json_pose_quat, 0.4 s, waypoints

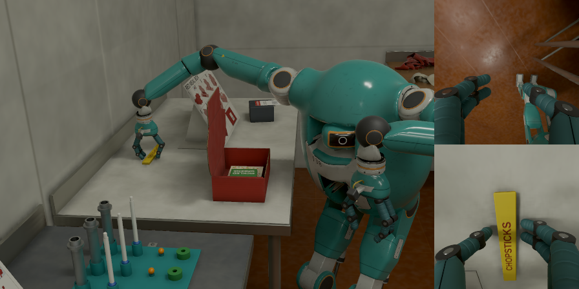R 311 -725 819, -10 -6 -99, 60 -80 -1, 44, tips 0 -31 146, 12 30 147, -12 30 146. L 422 305 941, -1 0 -100, 0 -100 0, 49, tips 0 34 145, 12 -33 146, -12 -32 147. Base. Camera 1343 854 1548, -62 -70 -35, -74 67 -5
{"right": {"position": [0.311, -0.725, 0.819], "rotation": [0.015, 0.947, 0.315, -0.056], "gripper": 0.044, "thumb": [0.000, -0.031, 0.146], "index": [0.012, 0.030, 0.147], "middle": [-0.012, 0.030, 0.146]}, "left": {"position": [0.422, 0.305, 0.941], "rotation": [0.000, -1.000, -0.001, 0.006], "gripper": 0.049, "thumb": [0.000, 0.034, 0.145], "index": [0.012, -0.033, 0.146], "middle": [-0.012, -0.032, 0.147]}, "base": [0.000, 0.000, 0.000]}

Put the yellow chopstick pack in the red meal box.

{"right": {"position": [0.281, -0.747, 0.818], "rotation": [0.004, 0.949, 0.315, 0.000], "index": [0.012, 0.029, 0.147], "middle": [-0.012, 0.029, 0.146]}, "left": {"gripper": 0.050, "middle": [-0.012, -0.032, 0.146]}}
